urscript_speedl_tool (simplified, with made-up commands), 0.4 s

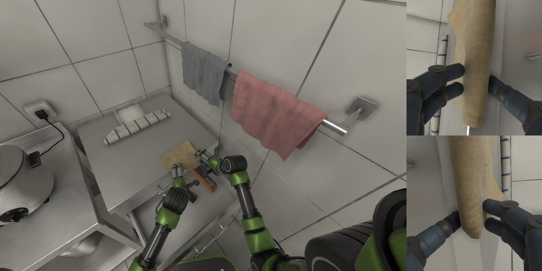R -21 700 482, -71 28 64, -17 -96 23, 19, tips 0 -19 145, 12 17 147, -12 18 147. L -116 699 410, -16 26 95, 18 96 -23, 20, tips 0 19 145, 12 -19 147, -12 -19 147. Base. Head -8 48. Camera 973, 0 74 67, 100 0 0

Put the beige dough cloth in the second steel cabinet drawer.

right: speedl(in_tool([0.003, 0.014, -0.006, -0.03, 0.00, 0.00]), a=5)
right: rq_move(239)
right: set_thumb([0.000, 0.009, 0.001])
right: set_index([0.000, -0.011, 0.000])
right: set_middle([0.000, -0.012, 0.000])
left: speedl(in_tool([0.003, -0.012, -0.006, 0.04, 0.00, 0.02]), a=5)
left: rq_move(246)
left: set_thumb([0.000, -0.015, 0.000])
left: set_index([0.000, 0.017, 0.001])
left: set_middle([0.000, 0.017, 0.001])
set_base([0.000, 0.000, 0.000])
set_head([0.00, 0.00])
